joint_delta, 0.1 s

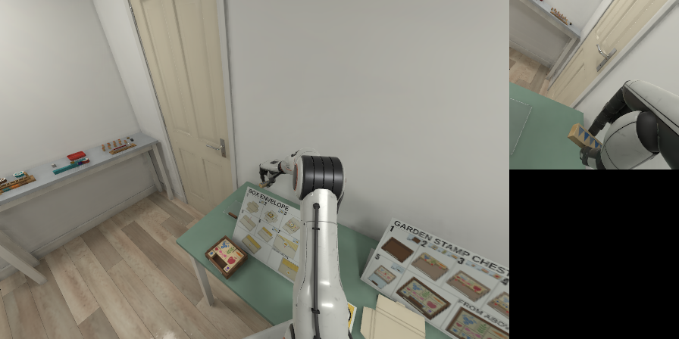R joints 23 41 83 -104 -36 94, 812 -177 166, 23 2 -97, 92 32 22, 10, tips 21 44 176, 22 87 178, 10 64 89, -14 61 80, -31 59 72. Torso joints 581. Base. Camera 27 129 845, 78 -24 -57, -29 -96 0

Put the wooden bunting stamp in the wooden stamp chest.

R424464542532652507490t501510498i501490497m500500500r500501500l501500500 B500500500
